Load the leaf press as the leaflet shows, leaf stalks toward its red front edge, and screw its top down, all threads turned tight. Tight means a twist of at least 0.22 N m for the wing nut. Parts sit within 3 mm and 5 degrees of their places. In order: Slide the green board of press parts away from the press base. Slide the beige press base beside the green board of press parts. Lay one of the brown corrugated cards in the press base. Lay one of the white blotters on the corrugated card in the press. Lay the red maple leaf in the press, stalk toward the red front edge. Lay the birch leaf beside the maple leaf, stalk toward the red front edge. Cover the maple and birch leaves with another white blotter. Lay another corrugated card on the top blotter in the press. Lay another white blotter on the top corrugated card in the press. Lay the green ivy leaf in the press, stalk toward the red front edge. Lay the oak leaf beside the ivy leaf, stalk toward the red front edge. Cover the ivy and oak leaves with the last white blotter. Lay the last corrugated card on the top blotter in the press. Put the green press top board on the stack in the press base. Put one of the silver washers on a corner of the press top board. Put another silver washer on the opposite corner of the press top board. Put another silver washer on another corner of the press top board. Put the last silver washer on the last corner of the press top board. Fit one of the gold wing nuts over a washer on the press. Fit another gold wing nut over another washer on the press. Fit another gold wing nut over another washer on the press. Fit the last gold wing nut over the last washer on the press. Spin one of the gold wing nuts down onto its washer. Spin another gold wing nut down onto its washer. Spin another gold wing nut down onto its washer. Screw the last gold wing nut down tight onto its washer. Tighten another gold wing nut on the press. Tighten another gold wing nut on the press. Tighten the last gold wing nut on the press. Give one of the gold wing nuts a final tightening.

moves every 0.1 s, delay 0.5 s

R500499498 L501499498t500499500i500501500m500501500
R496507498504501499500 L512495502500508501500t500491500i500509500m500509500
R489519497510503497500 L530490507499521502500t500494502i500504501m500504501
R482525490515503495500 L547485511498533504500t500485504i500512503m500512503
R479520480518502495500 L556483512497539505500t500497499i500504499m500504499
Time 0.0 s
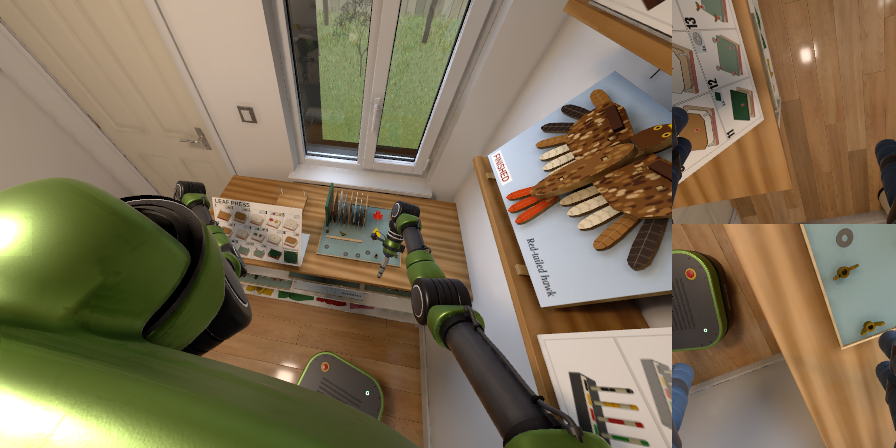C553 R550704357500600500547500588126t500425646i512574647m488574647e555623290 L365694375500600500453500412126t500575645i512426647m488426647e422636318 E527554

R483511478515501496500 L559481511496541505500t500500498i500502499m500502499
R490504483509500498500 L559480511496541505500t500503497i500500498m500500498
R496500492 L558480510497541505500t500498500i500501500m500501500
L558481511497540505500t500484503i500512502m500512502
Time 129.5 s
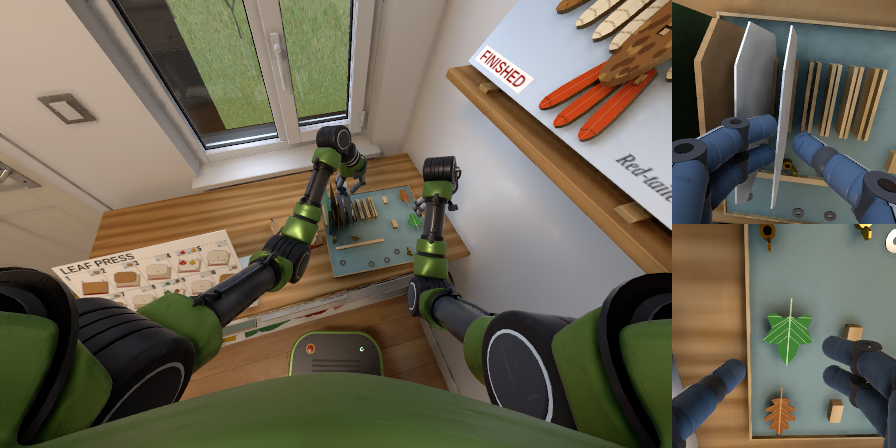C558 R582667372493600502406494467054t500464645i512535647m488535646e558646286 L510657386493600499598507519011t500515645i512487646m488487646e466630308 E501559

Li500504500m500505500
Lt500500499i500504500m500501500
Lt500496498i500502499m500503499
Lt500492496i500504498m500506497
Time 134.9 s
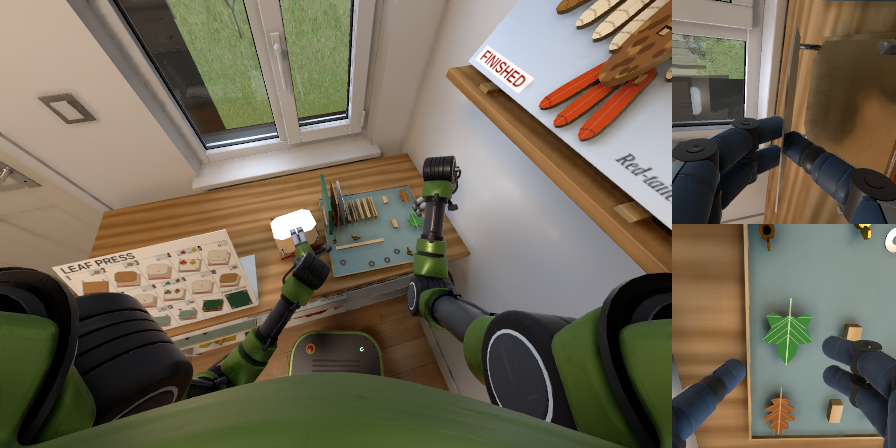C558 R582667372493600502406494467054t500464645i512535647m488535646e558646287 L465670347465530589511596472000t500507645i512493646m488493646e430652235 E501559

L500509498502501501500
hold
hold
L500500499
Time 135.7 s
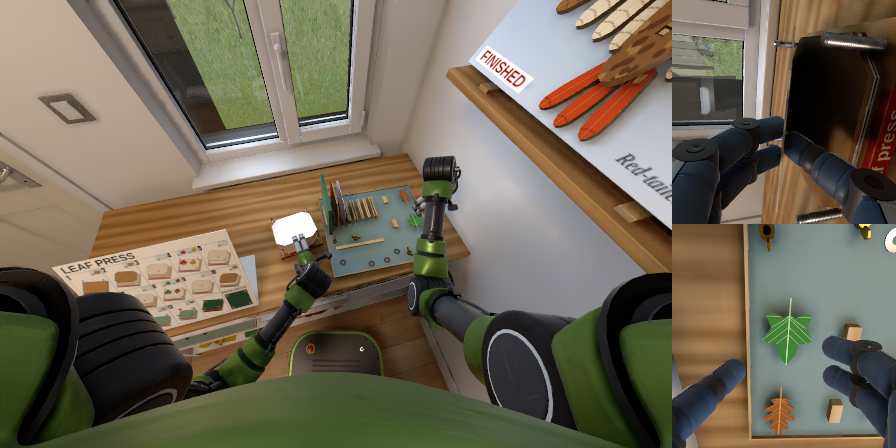C558 R582667372493600502406494467054t500464645i512535647m488535646e558646287 L465678347465525590509597477000t500507645i512493646m488493646e428652233 E501559

R490543503498501495500 L500502498507500503500t500502500i500499500m500499500
R490544503498500495500 L500502498508500503500t500503500i500497500m500497500
R492532501 L500502498508500503500t500504500i500496500m500496500
L500503498508500503500t500506500i500494500m500494500
L501502495506500503500i500496500
L503500491t500504500i500497500m500497500
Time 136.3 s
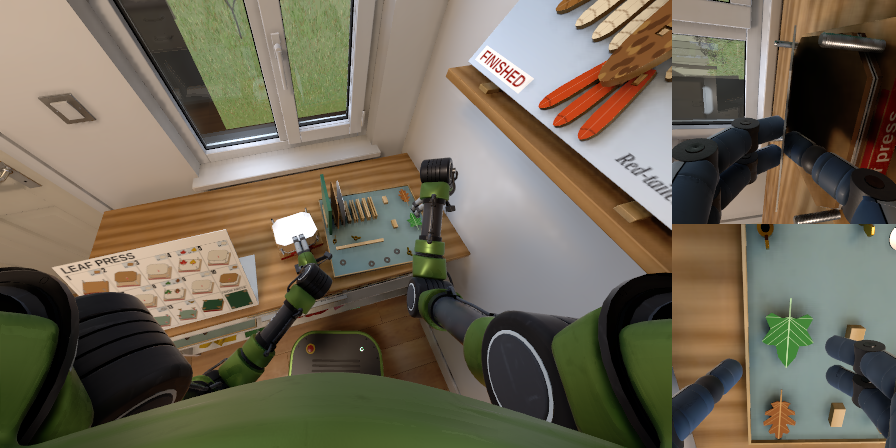C558 R581675373496600501405497467064t500459645i512540647m488540646e557646285 L465679347464520591507598481000t500508645i512492646m488492647e428652233 E501559

L506497486
R500499499 L507492481500500499500
L504481480499500491500
L498470482496499483500
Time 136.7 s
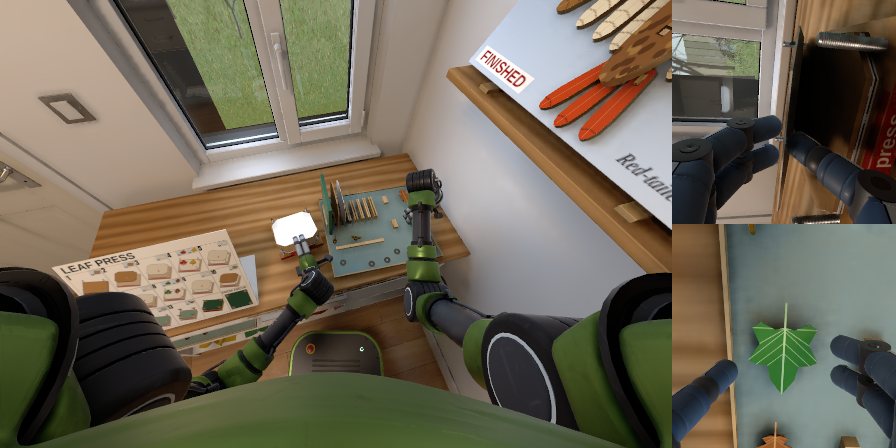C558 R579683373499600500405499467066t500458645i512541647m488541646e555647284 L465680346464511593504599490009t500513645i512487646m488487646e426651233 E501559

L489463489495496473500
L483460497494492467500
L477462507495486464500
L474466515495481465500
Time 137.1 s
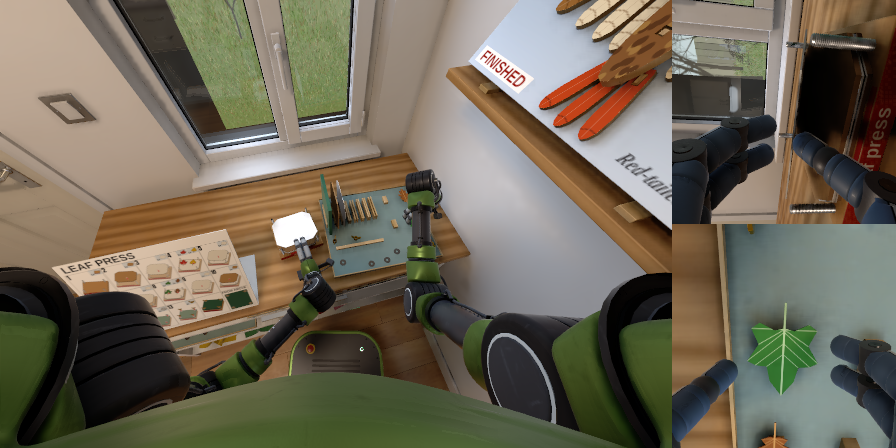C558 R579683373499600500405499467066t500458645i512541647m488541646e555647284 L467677341464511593505599490012t500515645i512486646m488486646e423651232 E501559

L470470521496477466500
L468473525496475468500
L466475528496474468500
L464476530495474468500
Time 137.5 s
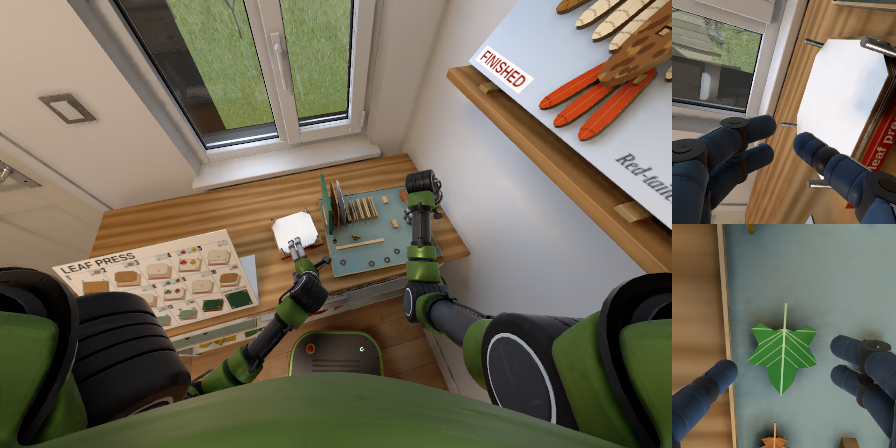C558 R579683374499600500405499467066t500458645i512541647m488541646e556647284 L462666339464530588539591485012t500515645i512486646m488486646e423649226 E501559

L461476531494474468500
L459475531494475468500
L456475529494476468500
L454475526494477467500
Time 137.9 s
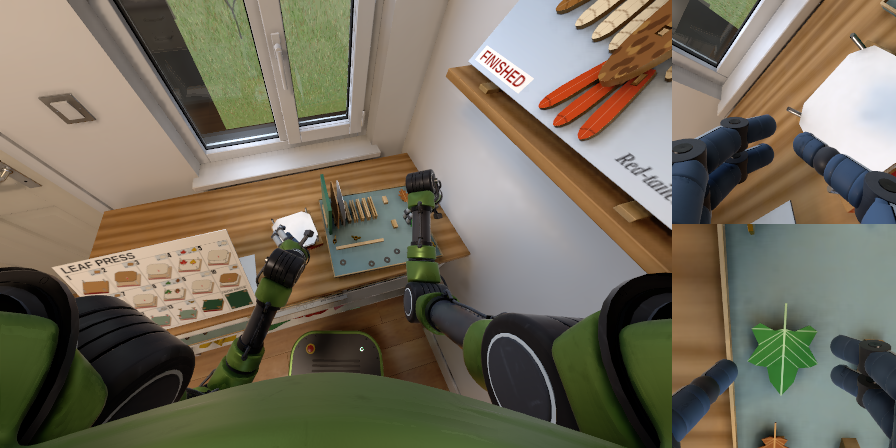C558 R579683374499600500405499467066t500458645i512541647m488541646e555647284 L452657347457550575573568497012t500515645i512486646m488486646e435652232 E501559

L450474521495478466500
L448474516496479465500
L445474510498480464500
L444474505499480464500
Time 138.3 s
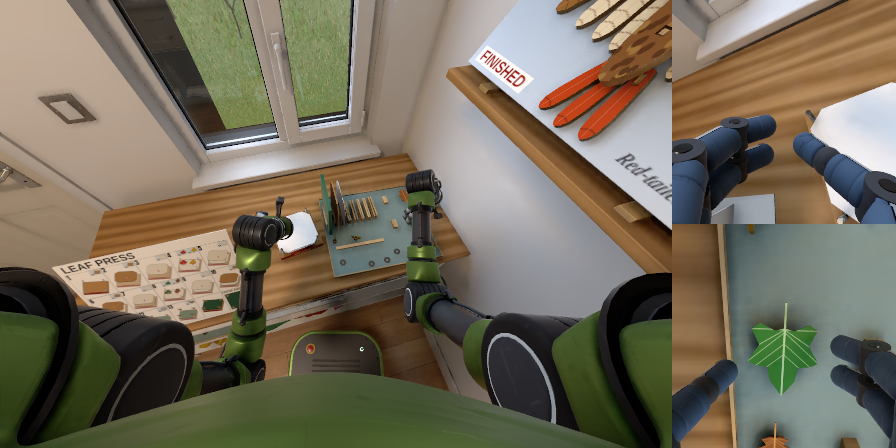C558 R579683373499600500406499467066t500458645i512541647m488541646e555647284 L441650356459569560590541515012t500515645i512486646m488486646e442654252 E501559

L443473502500481464500
L443473499500481464500
L443474497500482463500
L446475496500483465500
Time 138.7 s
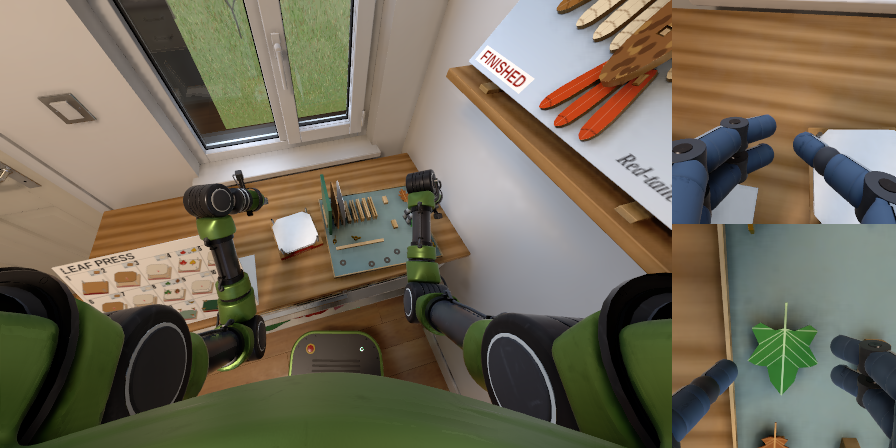C558 R579683373499600500406499467066t500458645i512541647m488541646e555647283 L423642363480587546592501539012t500515645i512486646m488486646e436652270 E501559

L461482496501488475500
hold
hold
L501498500
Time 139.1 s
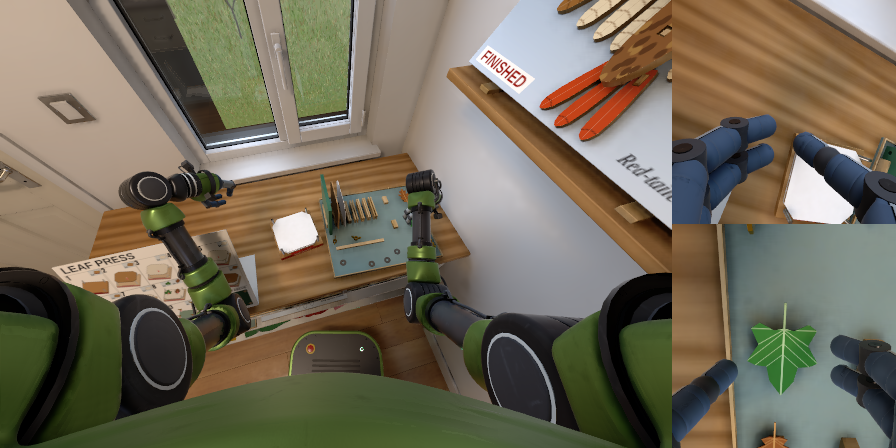C558 R579683373499600500406499467066t500458645i512541647m488541646e556647283 L404633364508590543573465558012t500515645i512486646m488486646e422648277 E501559

L501499500500500500500
L501499499
hold
hold
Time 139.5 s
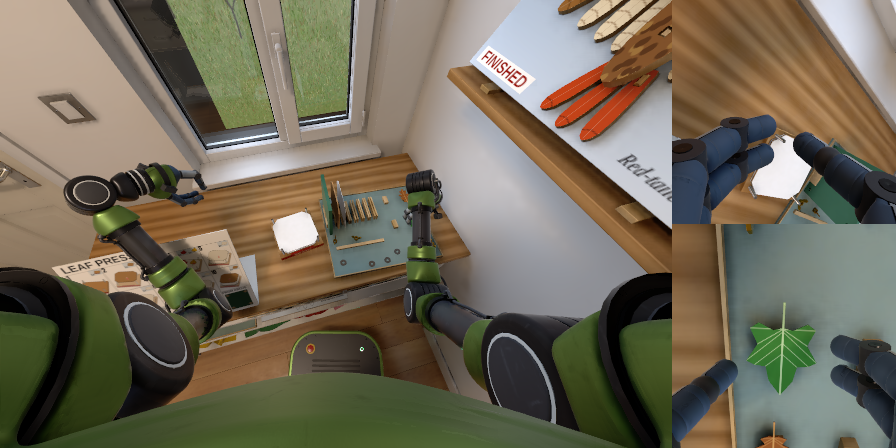C558 R579683373499600500405499467066t500458645i512541647m488541646e556647283 L395629363524586545557450565012t500515645i512486646m488486646e416646278 E501559

hold
L502499499
R502500499
hold
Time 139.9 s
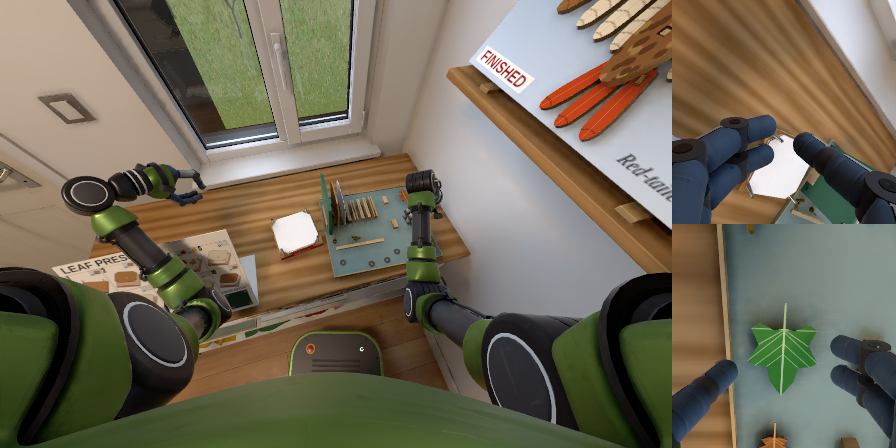C558 R579683373499600500405499467066t500458645i512541647m488541646e556647283 L395629363524586545557450565012t500515645i512486646m488486646e415646278 E501559

hold
hold
R500505498500501500500
R500511497
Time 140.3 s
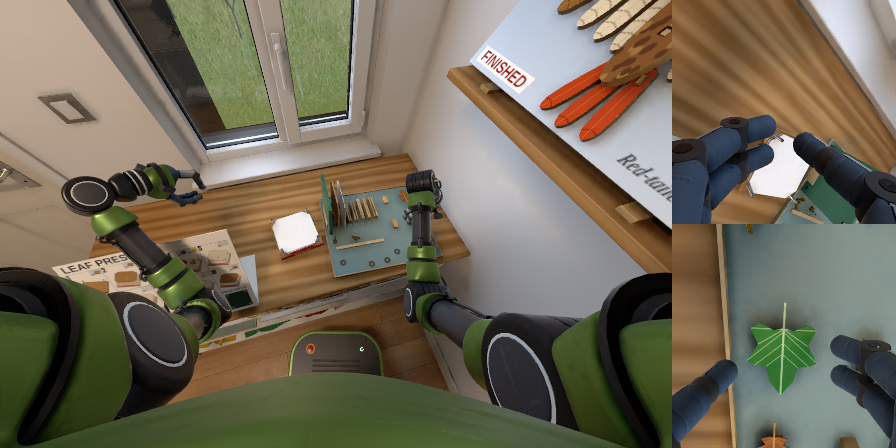C558 R579683373499600500405499467066t500458645i512541647m488541646e556647283 L395629363524586545557450565012t500515645i512486646m488486646e416646278 E501559

R500514497
R501513498
R501512499
R501511499
R500508499
